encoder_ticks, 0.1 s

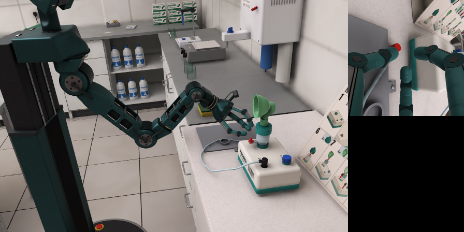R joints -9 35 102 6 -87 81, 696 28 72, 77 -44 -46, -22 -87 45, 27, tips 0 -22 153, 19 11 152, -19 11 152. Torso joints 579. Base. Camera 575 -1030 682, -13 88 -46, 99 11 -7
1945,2441,3214,2115,1058,2972,27,0,-22,153,19,11,152,-19,11,152,579,0,0,2048

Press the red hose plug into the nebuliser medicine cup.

1949,2432,3203,2121,1080,2966,27,0,-21,152,19,11,153,-19,11,152,579,0,0,2048
